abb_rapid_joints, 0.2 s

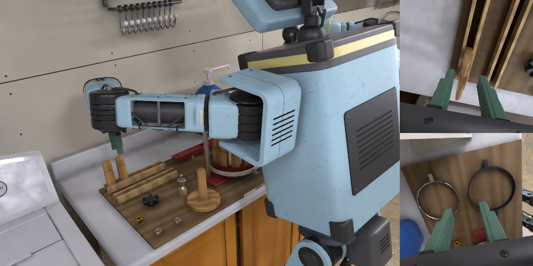R joints 131 72 -112 113 -80 91 -52, 397 -386 259, -1 1 -100, -100 -2 1, 38. L joints 107 45 -104 72 -84 81 -64, 566 364 165, 1 0 -100, -100 -1 -1, 34. Torso joints 496. Base. Camera -461 747 679, 73 -54 -42, -62 -78 -8
T_ROB_R: MoveAbsJ [131.1,71.8,-112.0,112.8,-79.7,91.4,-51.6], vmax, fine, tool0;
T_ROB_R: g_MoveTo 38.4;
T_ROB_L: MoveAbsJ [107.4,45.4,-103.6,72.1,-84.2,80.6,-63.6], vmax, fine, tool0;
T_ROB_L: g_MoveTo 34.0;
Set_torso [495.9];
Set_base [0.0,0.0,0.0];

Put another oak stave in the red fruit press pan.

T_ROB_L: MoveAbsJ [107.0,45.2,-103.6,71.8,-84.3,80.4,-63.9], vmax, fine, tool0;
Set_base [-0.1,-0.1,0.0];
